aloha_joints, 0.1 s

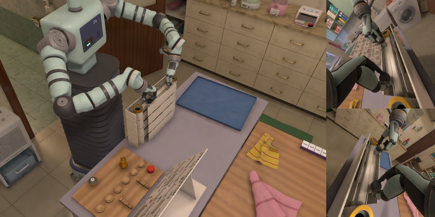R joints 45 56 -42 113 89 -76 29, 451 -152 1098, -1 -1 -100, 65 76 -1, 12, tips 13 22 104, 14 55 105, 5 37 57. L joints 66 36 -58 85 107 -72 -3, 490 15 1099, 0 1 -100, -21 98 1, 12, tips 13 -22 104, 13 -56 105, 6 -37 57. Torso joints 408. Base. Camera 821 -1034 1968, -23 68 -69, 93 36 4
[1.153, 0.625, -1.015, 1.490, 1.861, -1.258, -0.054, 0.15, 0.013, -0.022, 0.104, 0.013, -0.056, 0.105, 0.006, -0.037, 0.057, 0.791, 0.976, -0.741, 1.968, 1.555, -1.332, 0.511, 0.15, 0.013, 0.022, 0.104, 0.014, 0.055, 0.105, 0.005, 0.037, 0.057, 0.408, 0.000, 0.000, 0.000]

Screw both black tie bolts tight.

[1.196, 0.509, -0.964, 1.225, 2.217, -1.560, -0.570, 0.00, 0.014, -0.033, 0.101, 0.015, -0.044, 0.102, 0.006, -0.037, 0.056, 0.813, 0.953, -0.805, 2.097, 1.274, -1.542, 1.235, 0.00, 0.014, 0.031, 0.102, 0.015, 0.047, 0.103, 0.005, 0.037, 0.054, 0.407, 0.000, 0.000, 0.000]
